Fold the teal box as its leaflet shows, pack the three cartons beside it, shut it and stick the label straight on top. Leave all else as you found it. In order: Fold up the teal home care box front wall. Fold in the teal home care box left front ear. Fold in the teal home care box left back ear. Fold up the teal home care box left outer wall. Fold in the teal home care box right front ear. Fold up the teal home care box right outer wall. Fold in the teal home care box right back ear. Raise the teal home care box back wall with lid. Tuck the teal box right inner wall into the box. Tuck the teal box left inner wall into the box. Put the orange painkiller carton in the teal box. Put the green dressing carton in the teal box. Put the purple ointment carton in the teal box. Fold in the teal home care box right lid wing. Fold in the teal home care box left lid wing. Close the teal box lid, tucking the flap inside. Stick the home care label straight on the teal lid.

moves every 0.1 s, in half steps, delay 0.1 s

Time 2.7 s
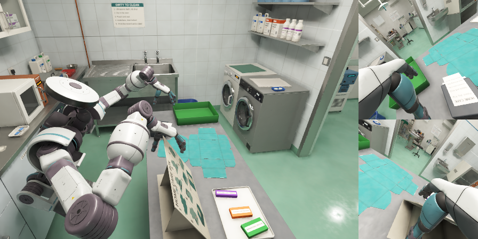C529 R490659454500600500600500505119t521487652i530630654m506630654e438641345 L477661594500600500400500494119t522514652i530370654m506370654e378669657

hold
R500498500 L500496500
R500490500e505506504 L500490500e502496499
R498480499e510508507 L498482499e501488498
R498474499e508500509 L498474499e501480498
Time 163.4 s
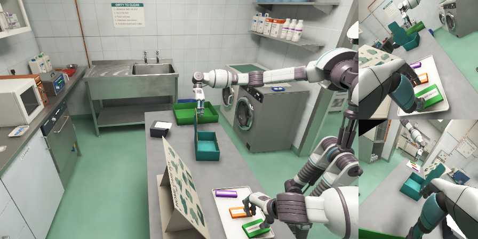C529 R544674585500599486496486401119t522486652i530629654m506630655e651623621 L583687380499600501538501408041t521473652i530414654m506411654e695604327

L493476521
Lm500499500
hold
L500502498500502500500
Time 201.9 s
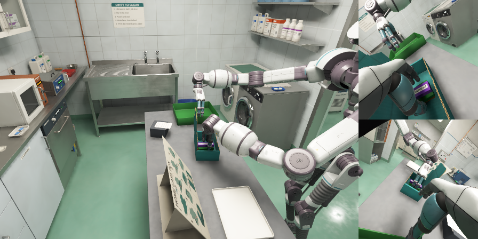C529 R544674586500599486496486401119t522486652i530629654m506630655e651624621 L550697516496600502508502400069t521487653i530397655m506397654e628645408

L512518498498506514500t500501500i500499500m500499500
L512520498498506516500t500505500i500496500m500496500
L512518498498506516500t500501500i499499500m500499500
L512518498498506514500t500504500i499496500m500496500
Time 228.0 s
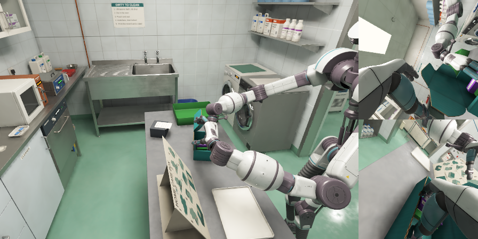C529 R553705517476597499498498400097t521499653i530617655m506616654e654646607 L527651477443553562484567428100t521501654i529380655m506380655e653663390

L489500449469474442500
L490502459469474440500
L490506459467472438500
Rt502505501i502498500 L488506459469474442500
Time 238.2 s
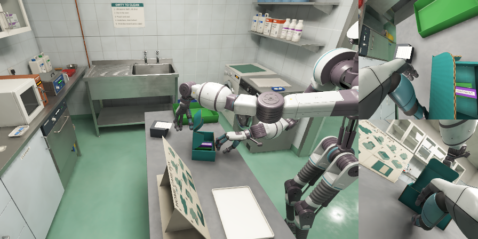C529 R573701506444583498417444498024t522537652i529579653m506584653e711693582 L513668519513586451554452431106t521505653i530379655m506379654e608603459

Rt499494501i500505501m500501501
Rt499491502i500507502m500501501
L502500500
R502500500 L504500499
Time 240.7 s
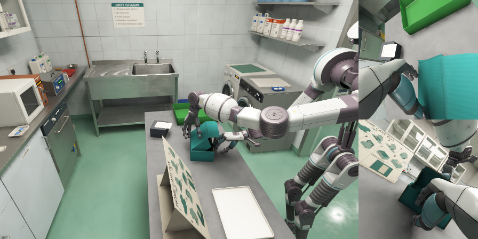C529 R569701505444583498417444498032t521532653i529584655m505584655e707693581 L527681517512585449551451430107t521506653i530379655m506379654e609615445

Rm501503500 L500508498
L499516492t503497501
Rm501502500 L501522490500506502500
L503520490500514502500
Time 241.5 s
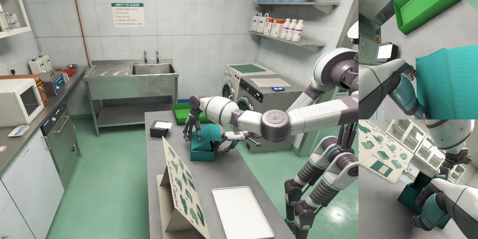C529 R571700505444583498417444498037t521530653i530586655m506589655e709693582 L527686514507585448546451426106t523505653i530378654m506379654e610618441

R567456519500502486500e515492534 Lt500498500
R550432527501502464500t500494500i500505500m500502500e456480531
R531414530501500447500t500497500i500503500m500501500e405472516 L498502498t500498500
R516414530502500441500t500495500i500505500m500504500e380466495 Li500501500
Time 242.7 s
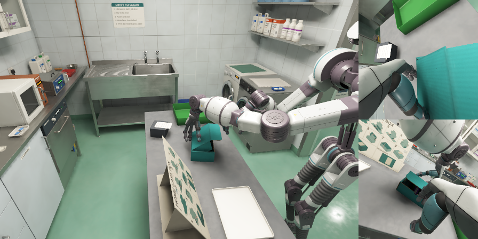C529 R590674516495600500400495499062t521517653i530599655m506599655e686684585 L527686514507585448546451426106t520505653i530379654m506379654e610618442

Lt502499500
R498498502
hold
R498500500 Lt503499501
hold
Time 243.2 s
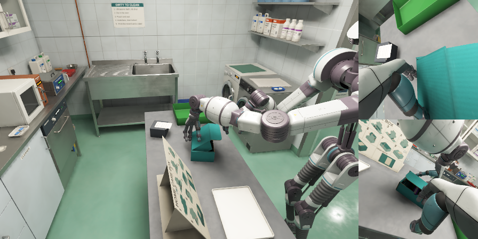C529 R589673516495600500400495499062t521517653i530599655m506599655e685684586 L527686514507585448546451426106t521505653i530379654m506379654e610618441

hold
hold
R485500496 L499502496
R471502492 L499502494502502502500
R465508493500502500500
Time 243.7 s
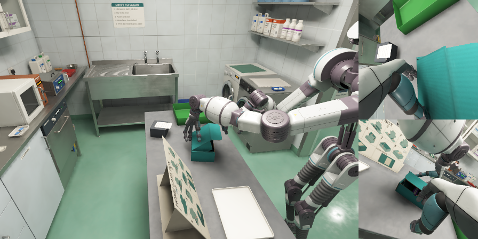C529 R586673515495600500400495499062t521517653i530599655m506599655e683683584 L527686514506585448545451425106t522505654i530379654m506379654e610618441

R469516494
R475520497499500504500
R478524501499500506500m500504500 L502502502
R480528503499500510500m500506500
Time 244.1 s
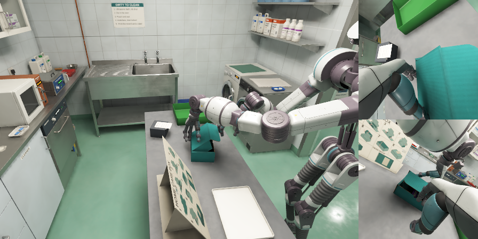C529 R581678515493600500400493500060t521517653i530599655m506594654e683683583 L526685513506585448545451425107t519506653i529379654m506379654e610618441

R480528501500500512500m499507500 Lt506497500
R480528501500498514500m499509500 Lt507497501
R478524503501498518500
R478524503501500520500m500510501 Lt508496501
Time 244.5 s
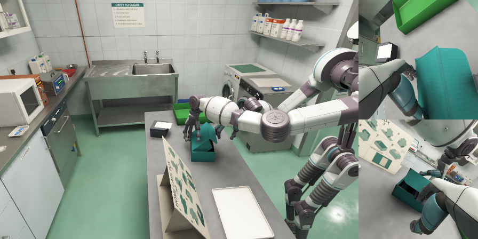C529 R576684515483598500402483499061t521517653i530599655m505597654e689685585 L526685513506585447545451426107t518506653i529379654m506379654e610617441

R476524503499500520500m500509501 Lt508496501
R476522501499500518500 Lt506497501
R474520502499500518500e522504509 Lt506497501i501501501
R472516504501500518500m500504501
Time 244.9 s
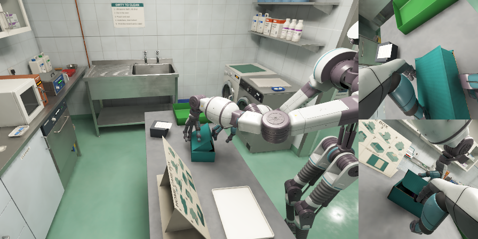C529 R571688515469595500405469500063t521517653i530599655m506601654e694687586 L526685513506585448545451425106t522505653i529378654m506379654e610618440

R476516503500500516500
R482510503 L506508499506494501500
R486502500 L510508499510492503500i503504501
R490500499m501510501 L510510497513492504500t505498501
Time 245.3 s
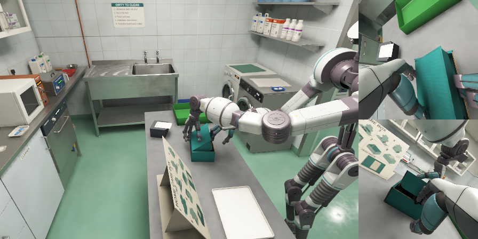C529 R568690516462592500408462500059t521517653i530599655m506594654e696688586 L527685513507586450548453426106t520505653i528377654m506379654e610618440

R494504501m501513502 L512514496515492506500t507498501i504504501e507516452
R498504502m500515502 L514516496517490506500t509497501i504504501e509520450
R498502502500498498500m500517502 L514516496517490506500e511526450
R500502502m500518501 L514518498517492506500t512497501i504503500
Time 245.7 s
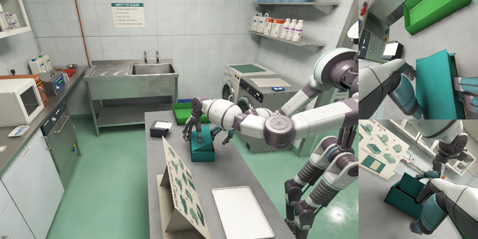C529 R568691515462592500408462500059t521517653i530599655m506593654e697688586 L527686513507591459556462426106t516505653i529379655m506379654e611621432

R502500502m500519501 L514518498517494508500t513497501
R504500501m500519501 L514520496518494510500t515497501i504503500
R510496501m499519501 L514520498520494509500t517497502
R518488499 L514522498520494509500t518497502i504502501
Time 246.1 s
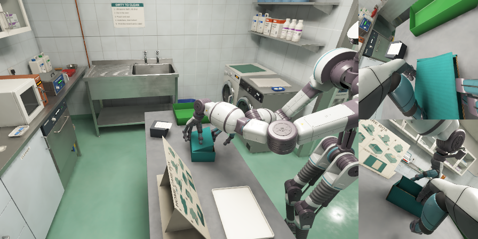C529 R570692515462592500408462500061t521517653i530599655m506598655e699689587 L528687513506593464560468427106t515506652i530380654m506379654e613623427

R526480498 L514524496520494509500t519495502i503501501
R532476497 L511526494518496512500t519493502
R536472497m500508499e508498511 L509528495518498512500t519491502i501500500
R538472497m500496499 L507530495520498511500t518488503i499499500
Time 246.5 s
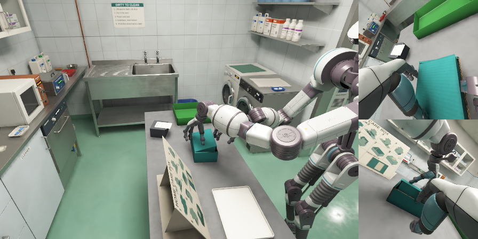C529 R578687515462593499407462500069t521517653i530599655m505613655e703689588 L530687513502596472562477425112t519512652i533381655m506379654e615626420

R532476497m500488499 L505534493518498512500t518486503i497498500
R516484500m500488500 Lt512478504
R502494500m500491500 L499534492514498510500t511476504i498499499
Lt511474504
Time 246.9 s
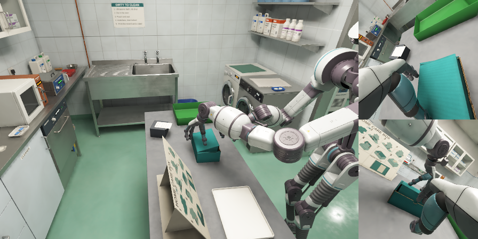C529 R584683515462593499407462500063t521516653i530599655m506601654e704689589 L531687513502597476562480425117t525516651i530379655m506379654e616627418

L499534494t509473504
R494498501 L497534496512498512500t508472504
Lt507473504
R492498503 L496536499t506472504
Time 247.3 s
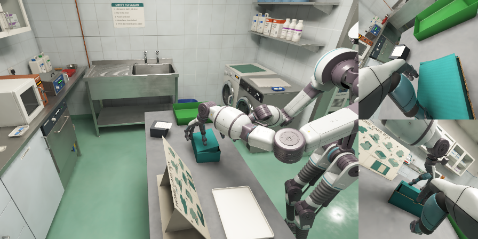C529 R584683514463593499407463500062t521516653i530599655m506599655e704689589 L531687512503597475562479425114t526514652i530379654m506379654e616627418

R488496502 Lt506471504
Lt505470504
R492500501 Lt505469505
Lt504468505
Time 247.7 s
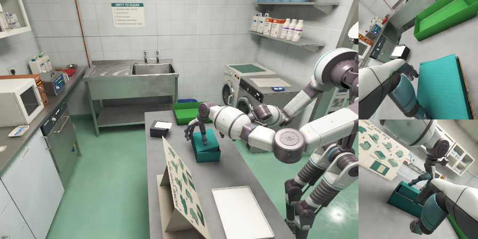C529 R583683515463593499407463500062t521516653i530599655m506599655e703689589 L531687512502597475563479425114t525514651i530379654m506379654e616627418

Lt504467505
L495534495510498511500t504466505
L497530492501490504500t504466504
L499524490489484495500t503467504
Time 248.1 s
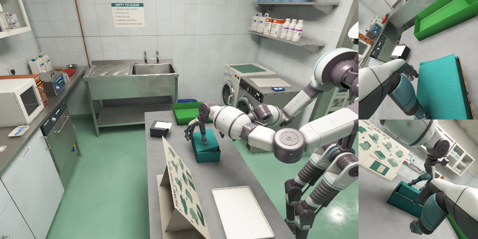C529 R583683515462593500407462500062t521516653i530599655m506599655e704689589 L531687512505596472565476428110t522509653i530379654m506379654e615627419

L497514492480488491500
L494502499476496487500t505474502
L492496503476508487500
L493492505480516491500t503492500
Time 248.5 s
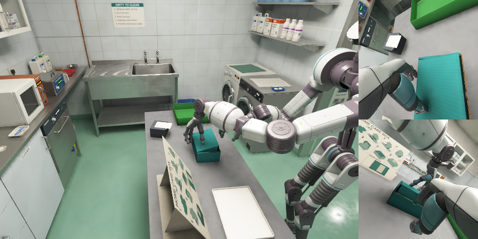C529 R582683515462593500407462500062t521516653i530599655m506599655e703689589 L531686510517587454562455436082t525482656i530379654m506379654e611621432

L496494501489512495500t499510499
Lt496521498
L500506498t496523498
Lt497516498
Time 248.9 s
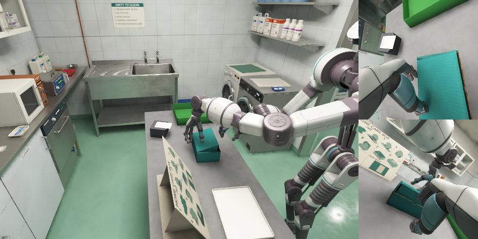C529 R582682515462593500407462500062t521516653i530599655m506599655e703689589 L530685510516585449558450435098t523497655i530379654m506379654e610619436

R497508505500500502500t500501500i500499500m500498500
R488520516498494514500t501502500i500498500m500499500
R480532529498488529500t501506500i500495500m500498500
R473540540496484539500t500502500i500497500m500497500
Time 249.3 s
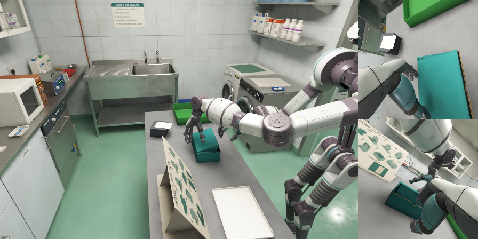C529 R580684517455590498411455497060t521518653i530598655m506598655e706689591 L530685510516585450558451435105t522504653i530379654m506379654e611619436

R470542541496482543500t500502500m500498500e575494544
R469540535497484537500t500508499i500495499m500496499e557500520
R469532523498488529500t500501500i500499500m500499500e536506497
R471520510t500505500i500496500m500498500
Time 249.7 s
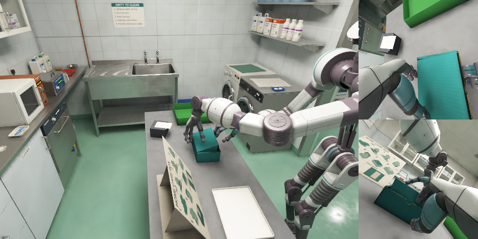C529 R571692525432572489429431488049t522524653i530592654m506594654e720688599 L530685510516585450558451435105t522505653i530379654m506379654e611619436

R474510500499498504500t500497501i500502501m500500501
R477500497t500498500
R480496499i500502500m500503501 Li502502501
R482490499i500502500m500504501 Li503504502
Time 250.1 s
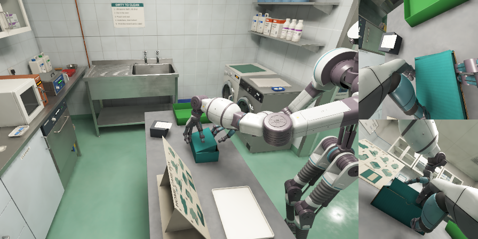C529 R567691524430570488431429488050t521522653i530592655m506591654e718688598 L530685510516585450559451436107t522505653i527375653m506379654e611619436

R482488499m500505501
R481486497i500503500 L505506503500504498500i504507502
R486490498m500505501 Li505508502
R502502500m500505501 Li505508502
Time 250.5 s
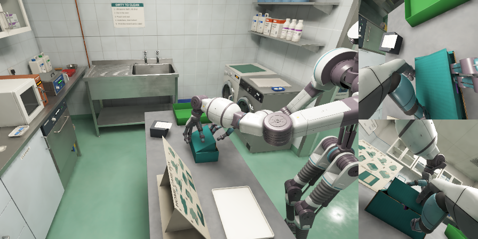C529 R565686524429570488432428488052t521522653i530594655m506593654e715687598 L530685510516585450560451436107t522505653i527376654m506379654e611619436

R523512503 Li505508502
R535516503i501501500 Li505507502
R541516502
R546518499e541502506 L504502499
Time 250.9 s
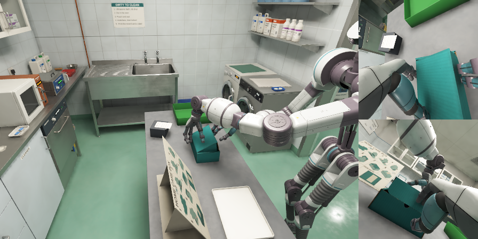C529 R571689525430570488431429488054t521522653i530595655m506597655e721688599 L530685510516585450559451436104t522505653i532382655m506379654e611619436

R552520495m501500500e547504503
R549518493i499499500e548504497 Li501501500
R540514494m500499500e542504494 Li500499500
R522508497m500498500e524502497
